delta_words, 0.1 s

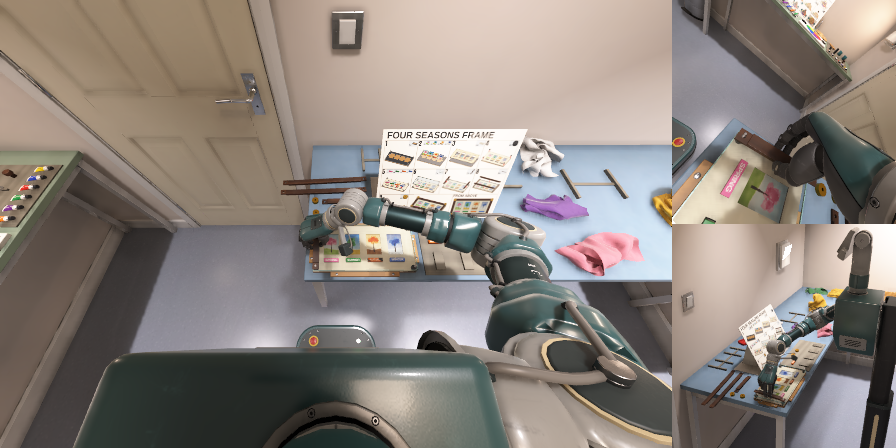R -66 658 276, 0 100 1, -100 0 -2, 14, tips 15 30 125, 23 59 126, 6 59 125, -10 42 56, -22 42 51. Base. Head 0 62. Camera 1494, 0 88 47, 100 0 0

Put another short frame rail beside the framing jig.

R up 11 away 1 tipaway 0 close 14t502523492i498486495m500491496r500501499l501499501 B500500500
